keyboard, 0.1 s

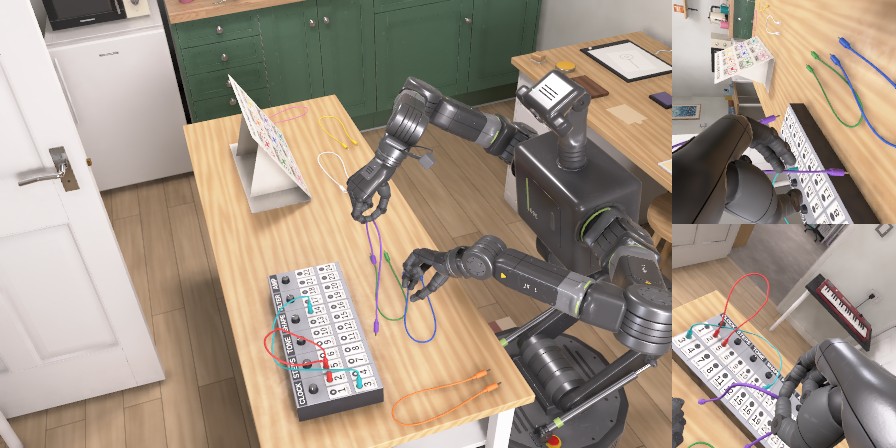R 18 884 1094, 1 100 0, -88 1 -48, 0, tips 18 40 107, 19 52 108, 7 45 63, -10 43 56, -22 41 51. L 102 1026 1020, -63 77 -13, 21 0 -98, 24, tips 15 -27 124, 24 -66 125, 6 -66 125, -10 -40 66, -22 -39 60. Base. Camera 1213, -4 63 78, 100 6 0

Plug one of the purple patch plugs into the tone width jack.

R> s1 L> x1
